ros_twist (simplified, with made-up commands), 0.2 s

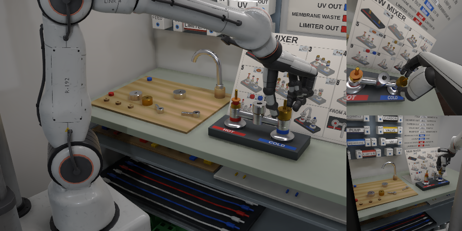R 601 -195 126, 7 -2 -100, 98 -17 7, 46, tips 21 33 177, 34 100 178, 9 101 177, -14 57 87, -31 57 79. Base. Camera -274 -738 587, 59 68 -43, 74 -67 -4

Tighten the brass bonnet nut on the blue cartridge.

twist: {linear: {x: -0.001, y: 0.005, z: 0.001}, angular: {x: 0.02, y: 0.00, z: 0.91}}
gripper: {position: 0.044}
thumb: {thumb_x: 0.000, thumb_y: 0.000, thumb_z: 0.000}
index: {index_x: 0.000, index_y: 0.000, index_z: 0.000}
middle: {middle_x: 0.000, middle_y: -0.008, middle_z: 0.002}
ring: {ring_x: 0.001, ring_y: -0.003, ring_z: 0.010}
little: {little_x: 0.000, little_y: -0.006, little_z: 0.005}
cmd_vel: {linear: {x: 0.000, y: 0.000}, angular: {z: 0.00}}
